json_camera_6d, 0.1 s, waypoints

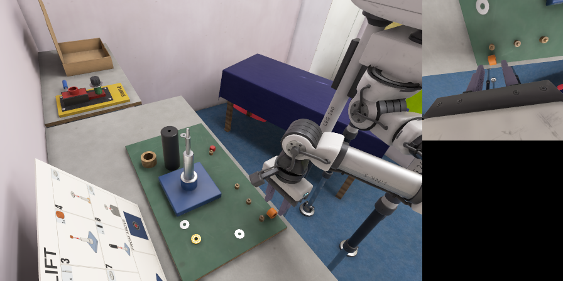R 168 164 631, -5 74 67, -57 -57 59, 38. Base. Camera 606, 4 -74 -67
{"arm": {"position": [0.168, 0.164, 0.631], "rotation": [-0.823, 0.346, -0.450, -0.566, -0.571, 0.595], "gripper": 0.038}, "base": [0.000, 0.000, 0.000]}

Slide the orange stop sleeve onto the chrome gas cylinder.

{"arm": {"position": [0.168, 0.164, 0.631], "rotation": [-0.791, 0.404, -0.460, -0.611, -0.553, 0.566], "gripper": 0.030}, "base": [0.000, 0.000, 0.000]}
